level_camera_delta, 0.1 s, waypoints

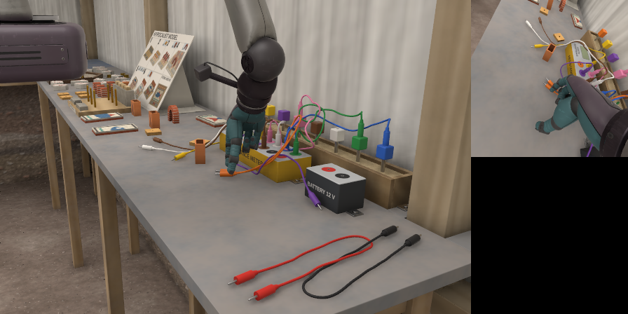R -8 302 884, -16 97 -19, -8 18 98, 52, tips 16 1 124, 15 92 125, 6 43 74, -10 41 66, -21 39 60. Base. Camera 352, 0 31 95, 100 -1 0

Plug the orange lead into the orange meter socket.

R499505506500500500502t500499500i500502500m500500500r500500499l500500500 B500500500
